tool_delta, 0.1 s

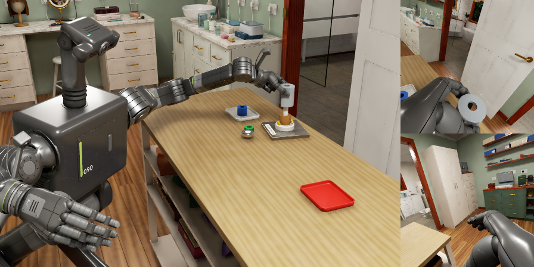R -198 472 665, 75 58 32, 55 -28 -79, 96, tips 15 -12 123, 21 106 124, 4 106 125, -13 107 122, -28 104 102. L 311 529 1547, 78 62 -10, -13 0 -99, 52, tips 15 -13 124, 24 -79 125, 6 -79 125, -10 -41 58, -21 -40 53. Base. Camera 699, -1 41 91, 100 2 0

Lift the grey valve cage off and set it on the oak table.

R500500500 L530503476500500500485t501488499i500506499m500505499r500499499l500500499 B500500500
